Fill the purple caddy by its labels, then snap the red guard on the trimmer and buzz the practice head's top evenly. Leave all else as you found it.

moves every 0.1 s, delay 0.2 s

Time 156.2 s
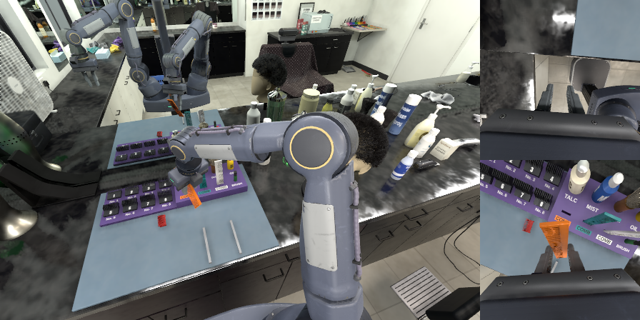C543 R456635359478595522572500569027e532549309 L380616265500600500595500530025e450536237

R486501523521521510500
R493508512515514506500e459504476
R498512504508507502500
R502510501504503501500
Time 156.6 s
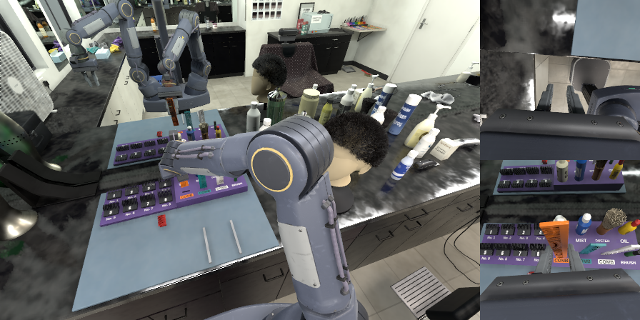C543 R447632375476576560593501537027e515548298 L380616265500600500595500530025e451536237

hold
hold
hold
hold
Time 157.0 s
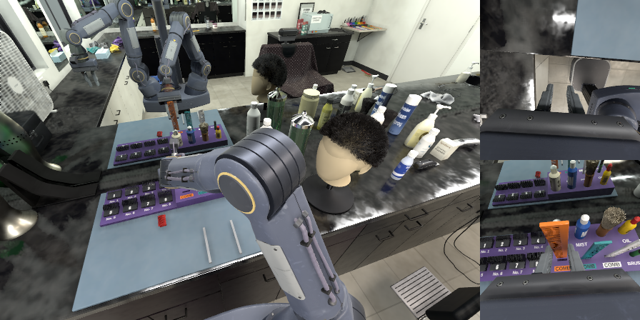C543 R447636376478571567595501531027e508549294 L380616265500600500595500530025e451536237

hold
R501509499500500499500
R501518499
R501518499
R502511499
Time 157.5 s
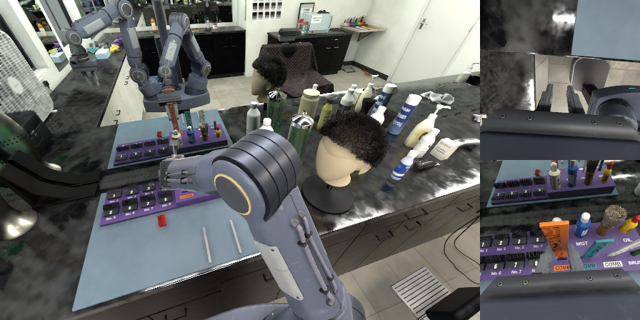C543 R447638376479571567595500531027e507550294 L380616265500600500595500530025e451536237

R502505499
hold
hold
hold
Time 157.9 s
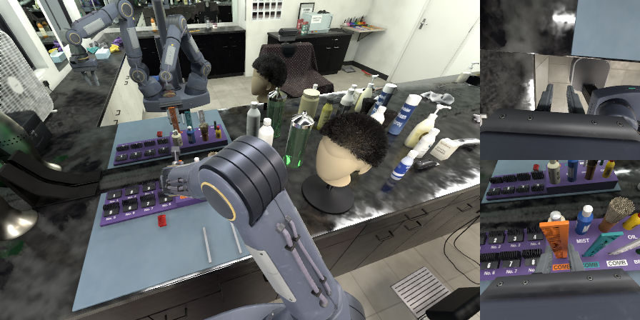C543 R447643376479571567595500531027e503552293 L380616265500600500595500530025e451536237

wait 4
R502500498
R503501497
R502501498
R501501501
R500502502
R500502502
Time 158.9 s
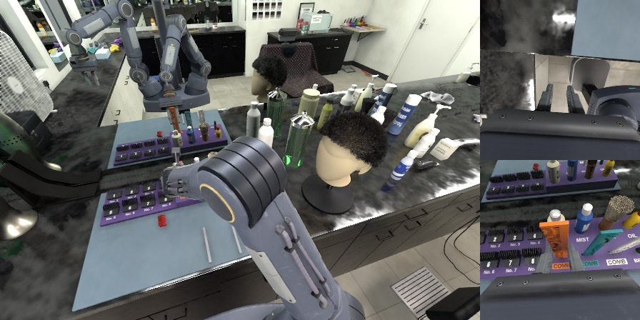C543 R447644375479571567595500531027e502552293 L380616265500600500595500530025e451536237

R501502501
R502504500
R502507499
R502509498500500500500
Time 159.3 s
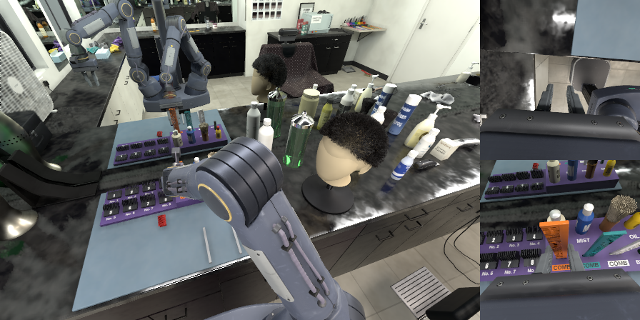C543 R447645376479571567595500531027e502553293 L380616265500600500595500530025e451536237

R502511498
R501511499
R501508499
R501504499
